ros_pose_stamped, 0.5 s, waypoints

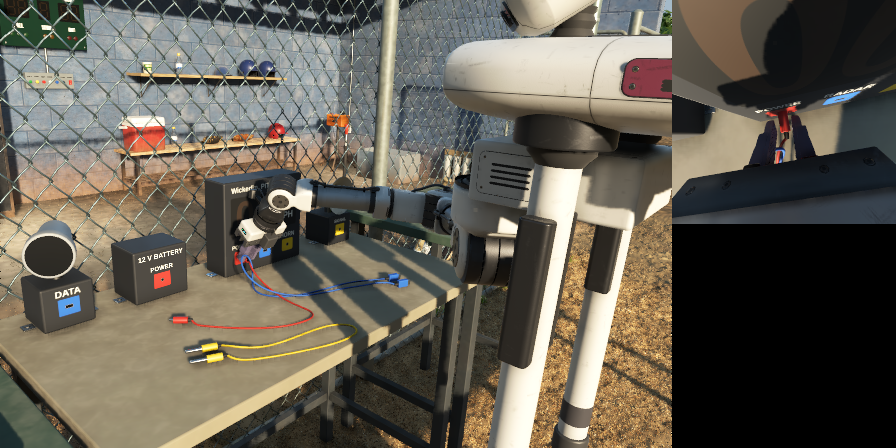R 892 -46 57, 57 0 -82, 0 -100 0, 22. Base. Camera -82 725 500, 64 -72 -28, -74 -67 4
pose: {position: {x: 0.8922, y: -0.0457, z: 0.0571}, orientation: {x: 0.955, y: 0.001, z: 0.298, w: 0.002}}
gripper: {position: 0.0219}
base: {forward: 0.0000, left: 0.0000, turn_left: 0.000}

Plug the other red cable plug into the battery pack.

pose: {position: {x: 0.8501, y: -0.0168, z: 0.1183}, orientation: {x: 0.959, y: 0.047, z: 0.279, w: -0.011}}
gripper: {position: 0.0276}
base: {forward: -0.0003, left: -0.0003, turn_left: 0.000}
